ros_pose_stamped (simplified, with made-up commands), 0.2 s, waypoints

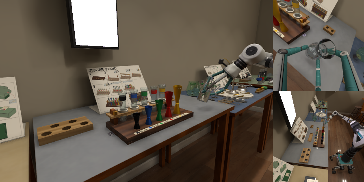R 476 -585 110, 67 17 -72, 12 -99 -12, 51, tips 0 -50 200, 18 13 200, -22 11 201. Base. Camera 144 302 308, 71 -67 -21, -69 -73 -3
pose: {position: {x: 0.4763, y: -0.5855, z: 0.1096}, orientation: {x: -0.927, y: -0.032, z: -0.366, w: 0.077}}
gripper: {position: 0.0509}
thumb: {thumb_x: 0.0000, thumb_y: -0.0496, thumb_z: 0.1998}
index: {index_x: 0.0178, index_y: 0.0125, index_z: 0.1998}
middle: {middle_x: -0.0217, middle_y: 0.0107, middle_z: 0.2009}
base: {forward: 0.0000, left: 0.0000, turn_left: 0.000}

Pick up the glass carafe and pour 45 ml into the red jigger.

pose: {position: {x: 0.4424, y: -0.5392, z: 0.1284}, orientation: {x: -0.942, y: 0.009, z: -0.317, w: 0.112}}
gripper: {position: 0.0360}
thumb: {thumb_x: 0.0000, thumb_y: -0.0256, thumb_z: 0.1958}
index: {index_x: 0.0106, index_y: 0.0036, index_z: 0.1968}
middle: {middle_x: -0.0127, middle_y: 0.0057, middle_z: 0.1989}
base: {forward: 0.0001, left: -0.0002, turn_left: 0.000}
